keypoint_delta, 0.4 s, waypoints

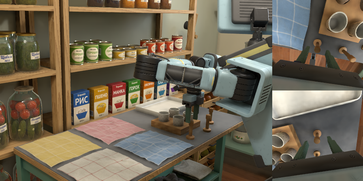R 334 477 1685, -1 100 -1, 65 1 76, 63. L 268 477 1368, 0 100 0, 66 0 75, 54. Base. Camera 575, 1 25 97, 100 -3 0

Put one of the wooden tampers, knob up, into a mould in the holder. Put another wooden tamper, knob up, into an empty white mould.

R500522498503500504495500495 L498524499497499496505499505 B500500500
